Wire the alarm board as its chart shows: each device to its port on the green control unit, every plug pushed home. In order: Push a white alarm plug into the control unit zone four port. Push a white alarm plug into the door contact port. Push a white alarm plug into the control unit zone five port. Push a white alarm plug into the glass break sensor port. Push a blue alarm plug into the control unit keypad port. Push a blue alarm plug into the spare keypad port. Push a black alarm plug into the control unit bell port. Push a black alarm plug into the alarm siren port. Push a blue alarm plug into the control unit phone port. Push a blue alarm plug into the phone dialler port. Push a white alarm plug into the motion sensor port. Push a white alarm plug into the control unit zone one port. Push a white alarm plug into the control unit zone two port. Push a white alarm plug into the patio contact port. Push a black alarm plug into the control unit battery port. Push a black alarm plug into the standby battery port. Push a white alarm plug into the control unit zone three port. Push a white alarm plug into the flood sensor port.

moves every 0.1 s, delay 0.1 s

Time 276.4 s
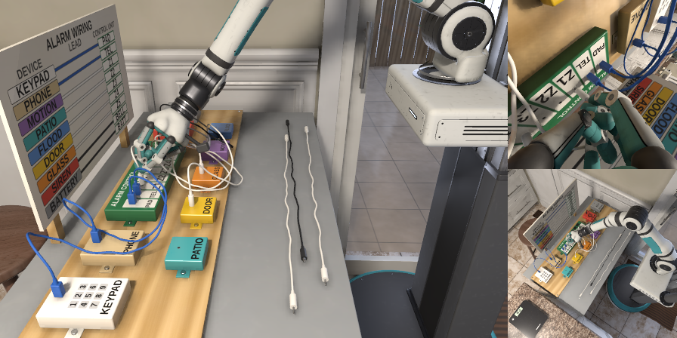C529 R435612455442568456423437504015t500532588i505496642m495491626r496503641l518505603e537492485

R500501501505501495500r507491492
hold
hold
Ri492505496r506494495
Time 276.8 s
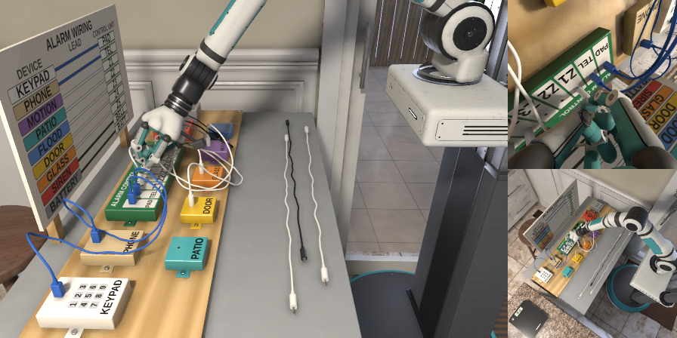C529 R434612455446574460419442502015t500532587i505496642m495491626r496503641l518505603e538491483

Ri486507488r510488488
hold
Ri485506487
hold
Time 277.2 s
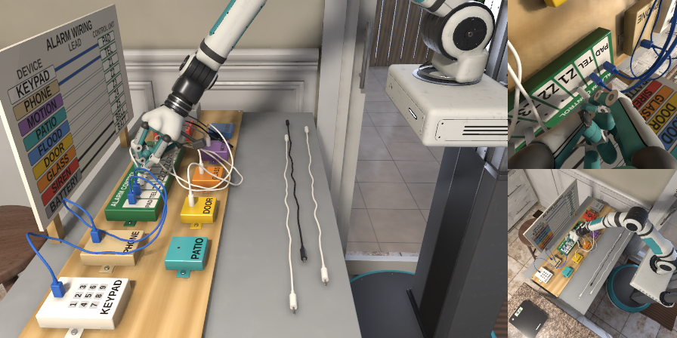C529 R434612455446574460419442501015t500532587i505496642m495491626r496503641l518505603e538491483

Rr510489489
hold
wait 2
R502504501
R502507502
